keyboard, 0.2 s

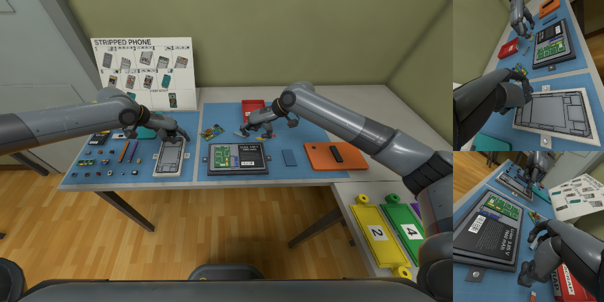R 113 494 467, -1 100 -1, -96 -1 28, 27, tips 17 17 108, 27 76 109, 6 44 75, -13 40 67. L -205 477 415, -5 100 -3, -84 -6 -54, 0, tips 35 -77 95, 30 -110 121, 6 -40 65, -13 -38 59. Base. Head 0 52. Camera 1338, 0 78 62, 100 0 0

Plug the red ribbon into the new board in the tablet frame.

R> d38 f6 w21 e3
